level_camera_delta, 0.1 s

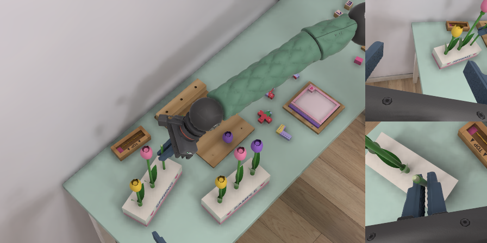R -97 1450 757, -58 80 -14, -25 -1 97, 6. L -150 1284 429, -44 50 74, 88 7 48, 110. Base. Camera 2390, -2 86 51, 100 3 0

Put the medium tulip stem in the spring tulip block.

R500503500500500500495 L500500500500500500500 B500500500
